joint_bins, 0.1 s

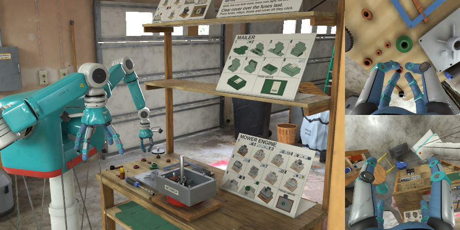R joints 73 75 -39 111 107 -113 -33, 388 -325 444, 0 1 -100, 0 100 1, 126, tips 0 -73 123, 72 0 123, 0 72 123, -72 0 123. L joints -4 120 -66 113 -57 16 -47, 138 618 126, 5 -2 -100, 91 -41 6, 19, tips 0 16 122, 17 0 123, 0 -16 123, -16 0 123. Torso joints 639. Base. Camera 906 -1187 751, -31 93 -21, 95 32 -2

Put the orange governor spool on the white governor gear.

128 128 128 128 128 128 128 255 128 128 128 128 128 128 128 128 128 128 128 128 145 127 100 122 158 127 78 39 128 128 128 128 128 128 128 128 128 128 128 128 128 128 128 128
